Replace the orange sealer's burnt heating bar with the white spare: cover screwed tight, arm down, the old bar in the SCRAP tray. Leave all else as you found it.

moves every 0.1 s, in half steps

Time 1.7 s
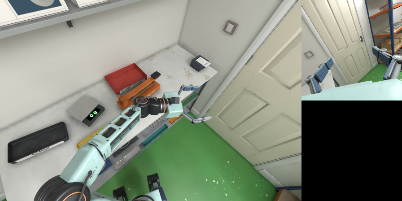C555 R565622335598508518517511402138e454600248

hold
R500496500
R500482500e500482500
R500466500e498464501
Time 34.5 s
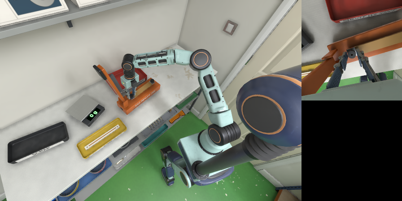C555 R476691393500600500578500563037e561602380

R502500499500594500500
R500502500500606500500e493482481
R500500500500608500500
R500502500498612501500
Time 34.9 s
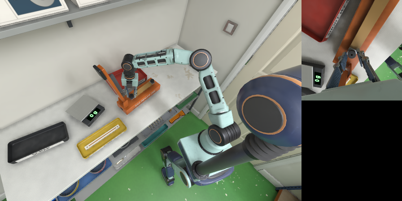C555 R476692393500600500599500488037e559598376

R499500498501610502500
R502500499500610500500
R500498500498610501500
R500500500498608501500
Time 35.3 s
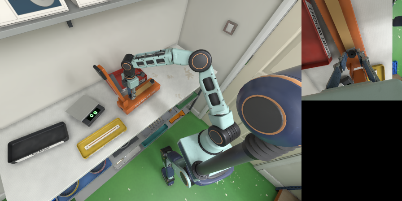C555 R476692393500600500557500418037e557594370

R500500500500608500500e489488481
R500500500500608500500
R500500500500610500500
R500500500500610500500
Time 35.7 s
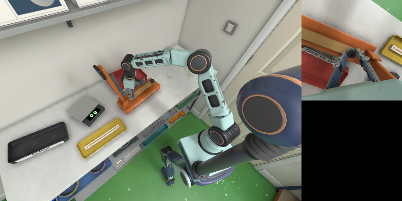C555 R476692393500600500479500402037e554591365

R500500500500610500500
R500500500498610501500
R500500500500608500500
R500500500500608500500
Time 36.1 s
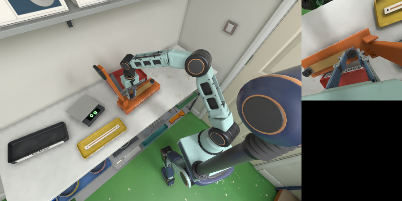C555 R476692393500600500414500450037e551589359

R499500498500602500500
R502500499500564500500
hold
hold
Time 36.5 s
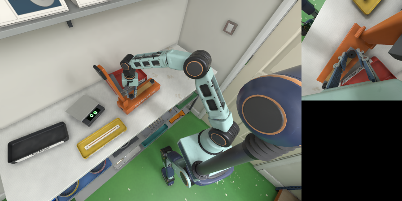C555 R476692393500600500401500486037e549588356

R500500500500500500500
hold
R500500500500498500488
R500500500500488500500
R500500500500472500500
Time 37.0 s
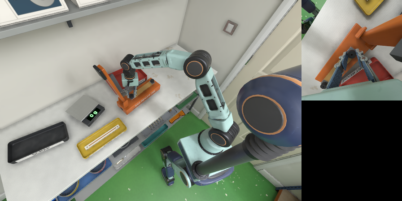C555 R476692393500600500402500480029e549588356

R500500500500438500500e513506519
R500500500500408500500
R500500500500392500500
R500500500500390500500
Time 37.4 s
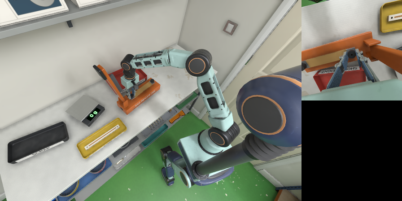C555 R476692393500600500437500422029e552589361

R498500501500390500500
R498500501500390500500
R498500501502392499500
R498500501502390499500
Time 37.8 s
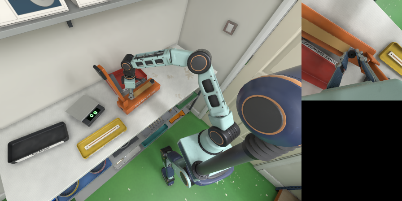C555 R476692393500600500515500401029e555591366

R498500501500390500500e517516530
R498500501500390500500
R498500501500392500500
R500500500500390500500
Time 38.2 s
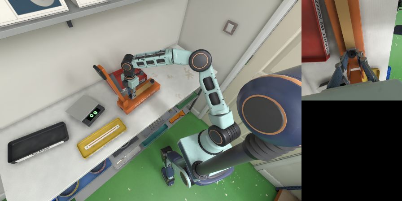C555 R476692393500600500583500445029e557595371

R500500500500390500500
R500500500500390500500
R500500500500392500500e512524528
R500500500500392500500
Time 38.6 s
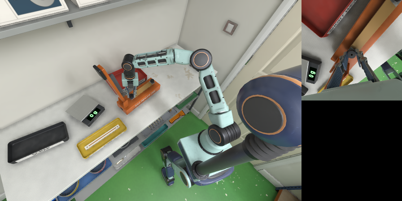C555 R476692393500600500597500524029e560599377

R500500500500390500500
R500500500502396499500
R500500500502438499500
R500500500500478500500
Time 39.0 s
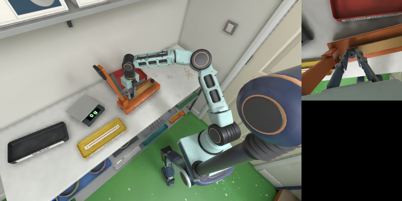C555 R476692393500600500567500574029e562603381

R500500500500496500500
hold
R500500500500502500510
R500500500500512500508
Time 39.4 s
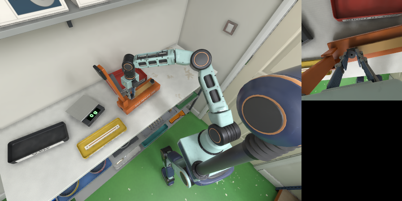C555 R476692393500600500568500573032e562603381

R500500500500528500500
R500498500500562500500e495492491
R500500500500592500500
R500500500498606501500
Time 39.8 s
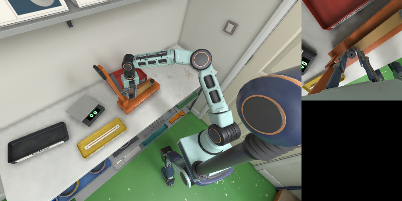C555 R476692393500600500596500530037e561601379

R499500498498610501500
R500500500500612500500
R500500500500608500500
R500500500500608500500
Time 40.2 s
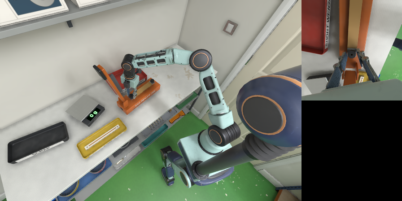C555 R476692393500600500591500458037e558596373

R500500500498612501500e489486481
R500500500498610501500
R500500500500610500500
R499500498500608500500
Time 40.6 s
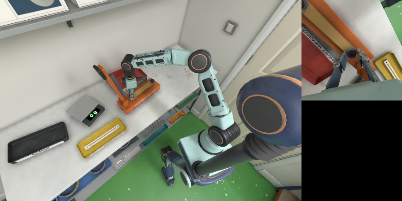C555 R476692393500600500529500404037e556592368

R500500500500608500500
R501500502500610500500
R500500500500610500500
R499500498500608500500e491492480
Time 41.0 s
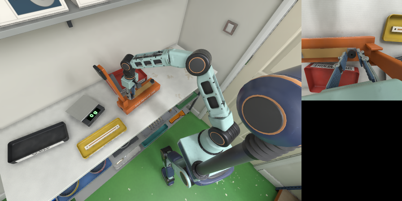C555 R476692393500600500440500420037e552590362

R500500500501608502500
R500500500501608502500
R500500500498600501500
R500500500498564501500
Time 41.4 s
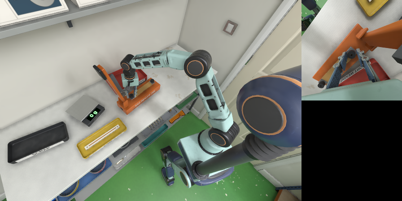C555 R476692393500600500401500483037e550588357

hold
hold
hold
R500500500500488500488
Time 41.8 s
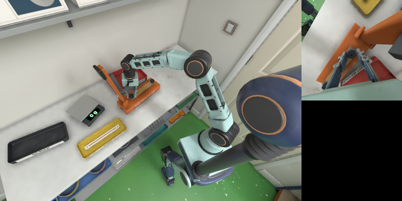C555 R476692393500600500401500486037e550588357

R500500500500470500500
R501500502502438499500
R500500500502408499500
R500500500500392500500
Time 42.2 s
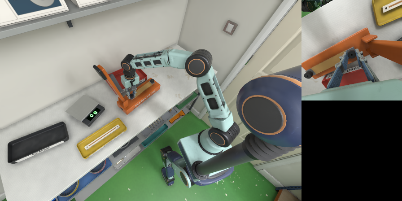C555 R476692393500600500422500437029e551588359

R498500501499390498500
R498500501502390499500
R498500501502390499500e518512527
R498498501500388500500
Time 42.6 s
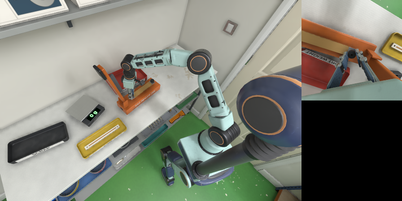C555 R476692393500600500483500401029e554591365

R498498501500388500500
R498498501500392500500
R498498501500390500500
R498498501500390500500
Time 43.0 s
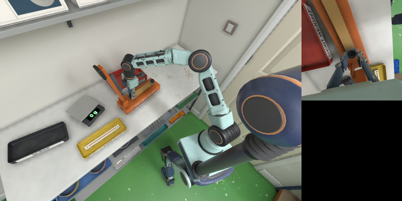C555 R476692393501600500570500428029e557594370

R498498501500390500500
R500498500500388500500e516520528
R500498500500390500500
R500498500500392500500
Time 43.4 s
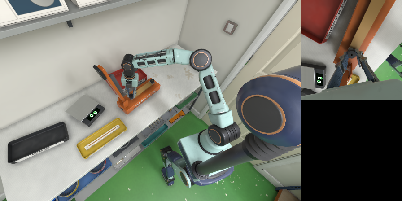C555 R476692393500600500600500505029e559598376

R500498500500392500500
R500498500500392500500
R500498500502398499500
R500498500502436499500
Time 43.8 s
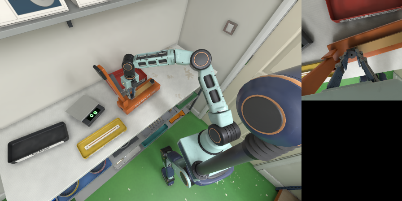C555 R476692393500600500570500572029e562602380

R500498500500478500500
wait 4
R500496500
hold
hold
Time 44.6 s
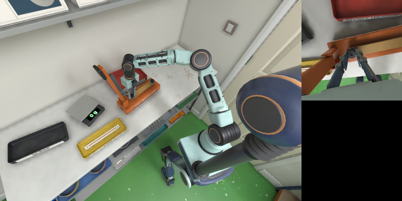C555 R476692393500600500566500575029e562603381

R500496500500512500510e501502502
R500496500500530500508
R500496500500562500500
R500498500500592500500
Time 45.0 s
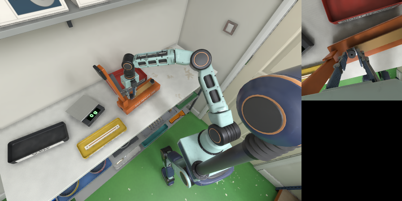C555 R476691393500600500583500556037e561601379

R500502500500606500500
R500502500498612501500
R502500499498610501500e493482481
R500500500500610500500
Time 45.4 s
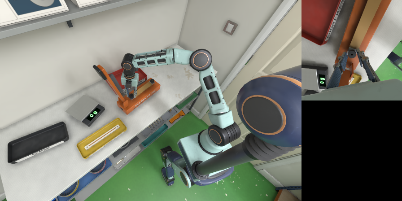C555 R476691393500600500598500478037e559597375

R501500497500610500500
R499500498501608502500
R500500500500608500500
R500500500498610501500
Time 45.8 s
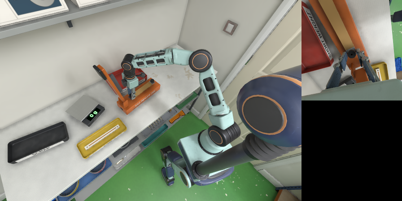C555 R476691393500600500550500413037e556593369

R500500500498612501500e491488480
R502500499500610500500
R500500500500610500500
R499500498500608500500
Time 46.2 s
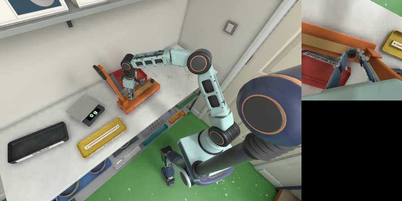C555 R476691393500600500469500405037e554590364

R500500500500610500500
R498500501500608500500
R500500500500608500500
R500500500501604502500
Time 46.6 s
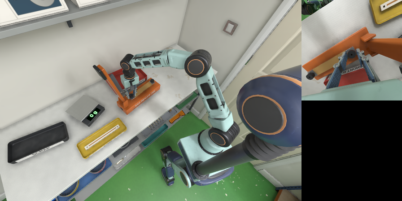C555 R476691393501600500409501459037e550588358

R500500500501564502500
R500500500500522500500
hold
hold
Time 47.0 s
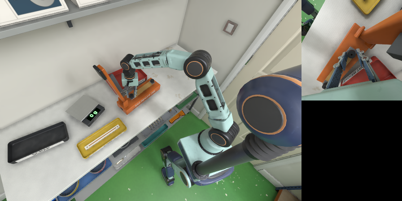C555 R476691393500600500401500487037e549588356

hold
hold
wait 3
R500502500500488500489
R500502500500472500500e509504514
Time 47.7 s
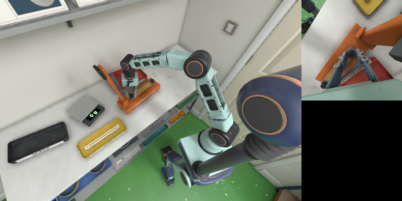C555 R476691393500600500401500483034e549588356

R500500500500438500500
R500500500500406500500
R500500500500394500500
R500500500500392500500
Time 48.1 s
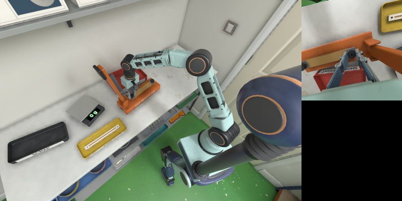C555 R476692393500600500437500423029e552589361

R500500500500390500500
R500500500500388500500
R500498500502390499500
R500498500502390499500
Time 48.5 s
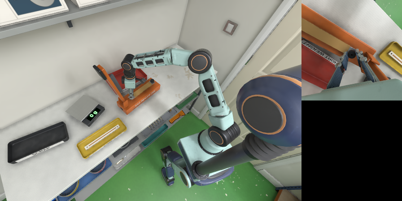C555 R476692393500600500514500401029e555591366

R498498501501388497500e513518529
R498498501502388499500
R500498500500392500500
R500498500500390500500
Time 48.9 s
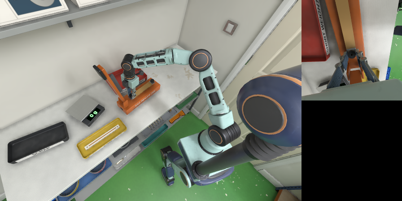C555 R476692393500600500583500444029e558595372

R500498500500392500500
R500498500500390500500
R500498500500388500500
R500498500500390500500e512526528
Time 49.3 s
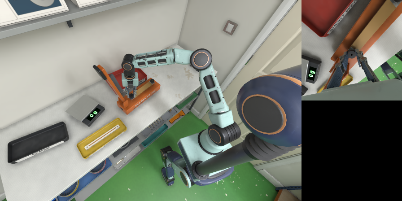C555 R476692393500600500597500524029e560598377

R500498500500392500500
R500498500500396500500
R500498500500436500500
R500498500500478500500
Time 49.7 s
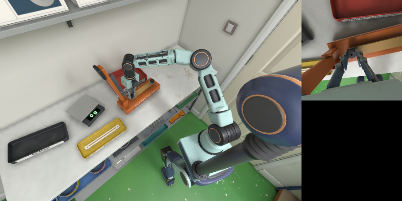C555 R476692393500600500567500574029e562603381

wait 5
R500496500
hold
hold
R500496500502512499510
R500496500500528500508
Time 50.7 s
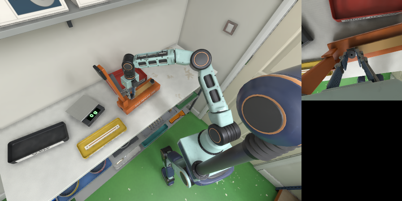C555 R476691393500600500571500570035e562603381

R500498500500562500500
R501502502500594500500e492486484
R499502498500606500500
R500500500498608501500
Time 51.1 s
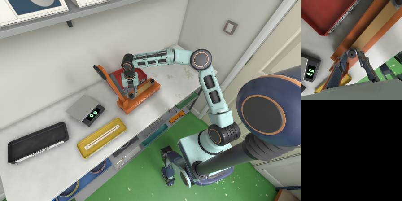C555 R476691393500600500598500519037e560599377

R502500499498610501500
R500500500500608500500
R500500500500608500500
R499500498500610500500
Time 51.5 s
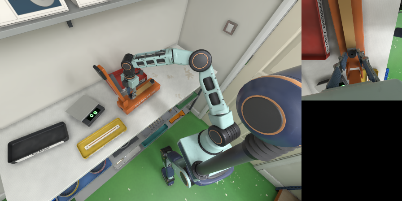C555 R476691393500600500574500432037e558595371

R502500499498610501500e491486480
R500500500498612501500
R500500500500610500500
R499500498500610500500
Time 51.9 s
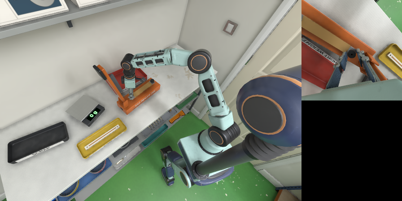C555 R476691393500600500499500400037e555592366

R500500500500608500500
R501500502500610500500
R500500500500610500500
R500500500500608500500e491492482
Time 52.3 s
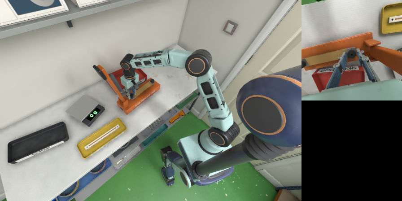C555 R476691393500600500425500434037e552589360

R500500500501608502500
R500500500501602502500
R499500498500562500500
R500500500500522500500
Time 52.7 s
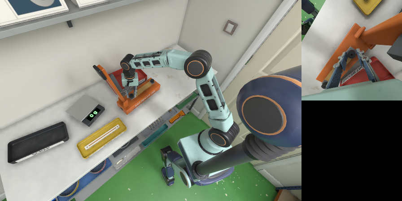C555 R476691393500600500401500486037e550588357

hold
hold
R500500500500488500489
R500500500500470500500
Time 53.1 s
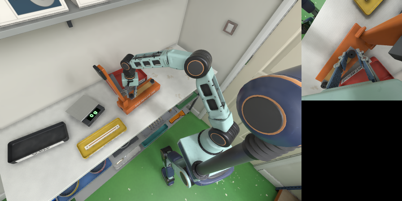C555 R476691393500600500402500480031e550588357

R500500500500438500500
R500500500500408500500
R500500500499394498500
R500498500499392498500
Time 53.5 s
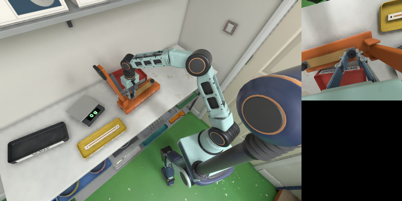C555 R476691393500600500436500423029e552589361

R500498500500390500500
R500498500502390499500
R500498500502392499500e516512528
R500498500500394500500
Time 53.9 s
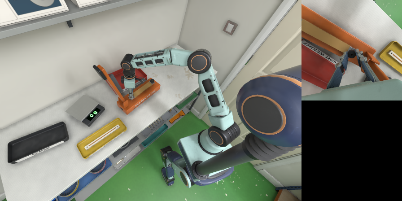C555 R476691393500600500513500401029e555591366

R500498500500390500500
R500498500500390500500
R500498500500392500500
R500498500500390500500
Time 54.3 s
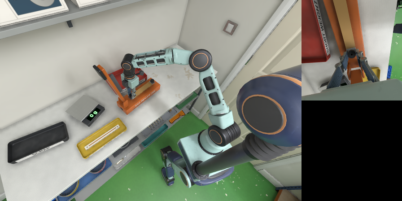C555 R476691393500600500582500442029e558594371

R500498500502390499500
R501498502502390499500e514522527
R501498502500392500500
R501498502500392500500
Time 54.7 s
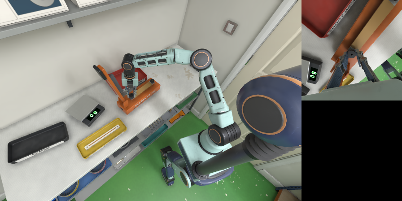C555 R476691393500600500598500522029e560599377

R500500500500394500500
R498500501500400500500
R498500501500438500500
hold
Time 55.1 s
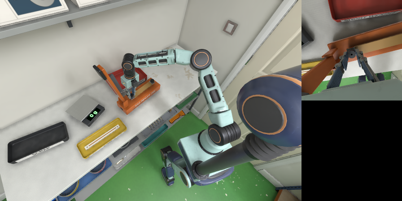C555 R476691393500600500570500572029e562603381

R498500501500496500500
R498500501500500500500
hold
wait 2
R500498500
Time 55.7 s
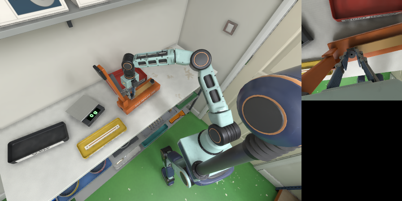C555 R476691393500600500569500572029e562603381

hold
R500498500
R498496501
R498496501
